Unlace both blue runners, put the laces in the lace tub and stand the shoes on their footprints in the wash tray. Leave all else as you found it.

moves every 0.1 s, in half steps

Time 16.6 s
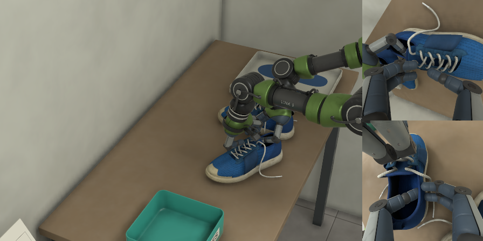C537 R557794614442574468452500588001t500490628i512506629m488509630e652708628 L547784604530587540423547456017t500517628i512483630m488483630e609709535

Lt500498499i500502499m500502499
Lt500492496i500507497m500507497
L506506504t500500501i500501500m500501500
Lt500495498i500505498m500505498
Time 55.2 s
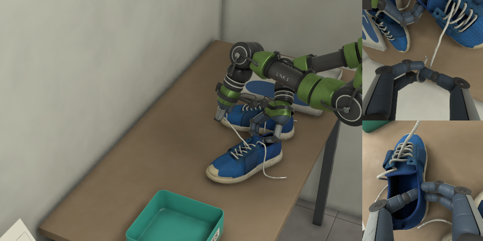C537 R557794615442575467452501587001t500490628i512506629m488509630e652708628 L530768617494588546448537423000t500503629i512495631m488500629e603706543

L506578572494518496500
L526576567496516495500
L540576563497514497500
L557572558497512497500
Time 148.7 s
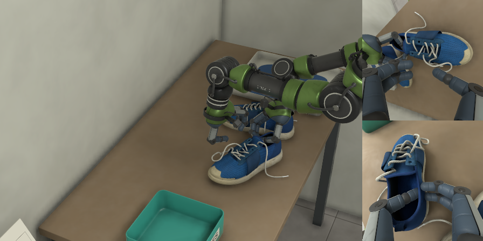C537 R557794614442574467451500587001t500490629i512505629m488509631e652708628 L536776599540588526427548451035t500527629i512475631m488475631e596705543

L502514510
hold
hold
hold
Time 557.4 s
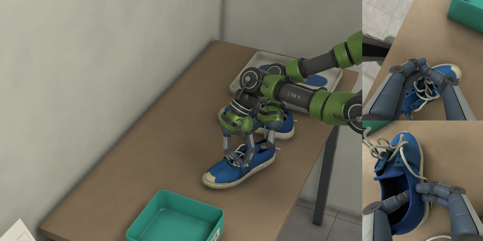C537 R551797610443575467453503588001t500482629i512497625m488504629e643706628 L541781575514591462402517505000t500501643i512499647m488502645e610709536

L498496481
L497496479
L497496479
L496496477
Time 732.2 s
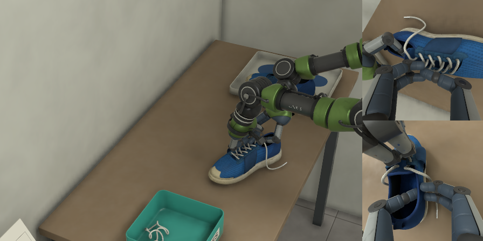C537 R557794615440574469452498588001t500489628i512504628m488508630e653708627 L548786603522586545423544454000t500504627i512495630m488500628e613710532

L500490485
L502490479
L504490474
L507490471
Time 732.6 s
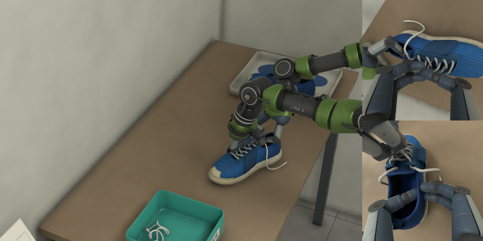C537 R557794615440574468452498588001t500489628i512504628m488508630e653708627 L548784600522586545423544454000t500504627i512495631m488500628e614710530

L505492476
hold
L501496493i500514491
hold
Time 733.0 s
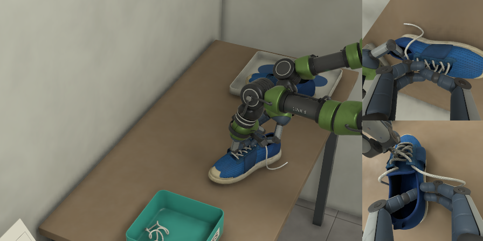C537 R557794615440574469452498588000t500489628i512504628m488508630e653708627 L548783598522586545423544454000t500504627i512495631m488500628e616711529

L501498497
hold
hold
hold
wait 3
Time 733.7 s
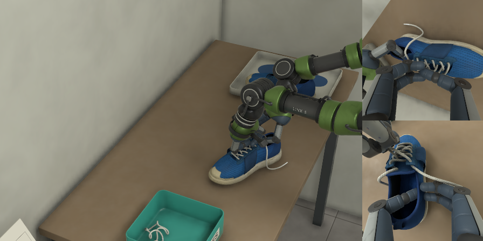C537 R557794615440574468452498588001t500489628i512504628m488508630e653708627 L548783598522586545423544454000t500504627i512495631m488500628e616711529

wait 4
Lt500488491i500513492m500508495
Lt500498496i500503496m500498498
L500500500t500513501i500489499m500489500
Lt500519502i500480500m500478502
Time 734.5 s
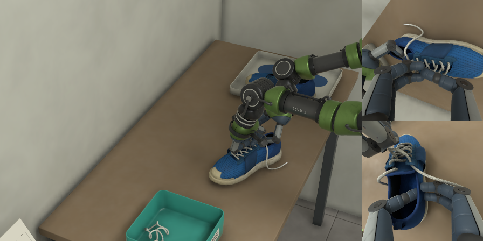C537 R557794615440574468452498588001t500489628i512504628m488508630e653708627 L548783598522586545423544454000t500505626i512495629m488497628e616711529

Lt500519503i500480501m500481502
Lt500514502m500484502
Lt500507501
Li500498500
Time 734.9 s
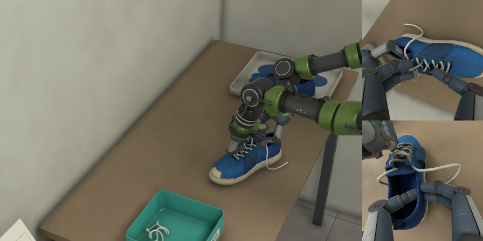C537 R557794615440574468452498588001t500489628i512504628m488508630e652708627 L548783598522586545423544454033t500526629i512475631m488477630e616711529

Lm500498500
L503498503
L506494504
L507482501
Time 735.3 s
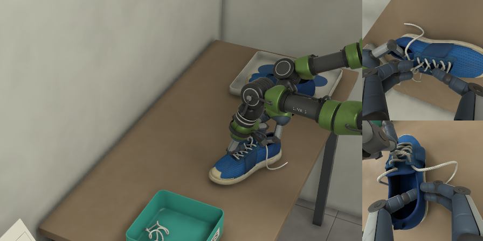C537 R557794615440574468452498588001t500489628i512504628m488508630e653708627 L549783598522586545423544454034t500526629i512475631m488475631e616711529

L505470498499500498500
L499462498496502495500
L489460505490506493500
L479466516483512488500
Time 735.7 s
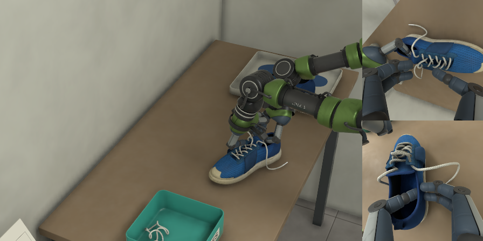C537 R557794615440574469452498588001t500489628i512504628m488508631e653708627 L548777598525587542423544454034t500526629i512475631m488475631e616711529

L471474528477516484500
L464480538473518479500
L467484539474516481500
L477488528481512487500
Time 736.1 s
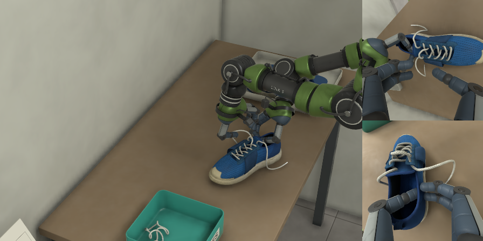C537 R557794615441574468452499588001t500489628i512504628m488508631e653708627 L543774604537589528424546454034t500526629i512475631m488475631e603707540

L490492516
hold
hold
hold
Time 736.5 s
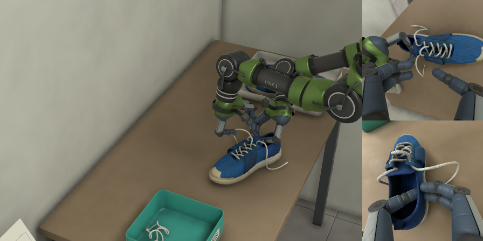C537 R557794615440574469452498588001t500489628i512504628m488508631e653708627 L543774605539589524424546454034t500526629i512475631m488475631e599706543

hold
hold
hold
hold
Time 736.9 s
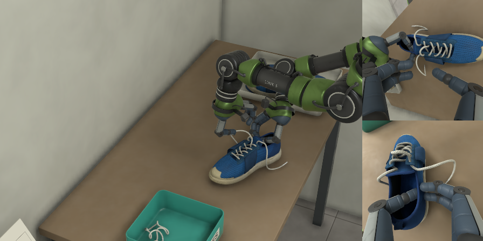C537 R557794615440574468452498588001t500489628i512504628m488508631e653708627 L543774605539589524424546454034t500526629i512475631m488475631e599706544

hold
hold
hold
hold
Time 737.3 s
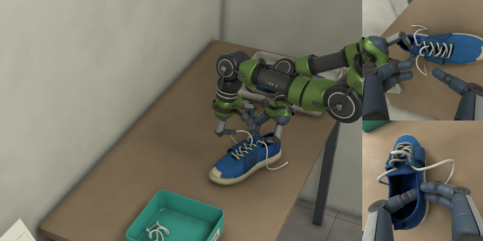C537 R557794615440574468452499588001t500489628i512504628m488508631e653708627 L543774605539589524424546454034t500526629i512475631m488475631e599706543

hold
hold
hold
L510506498501490508500t500498500i500502500m500502500
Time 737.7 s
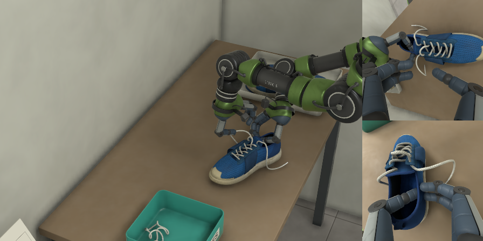C537 R557794615441574468452499588001t500489628i512504628m488509631e653708627 L543774605539589524424546454034t500526629i512475631m488475631e599706543

L518510496503480516500t500490500i500510500m500505500
L526516495504472524500t500495500
L528516494504470529500t500495500i500505500m500505500
L526518495504470529500t500496500i500504500m500505500
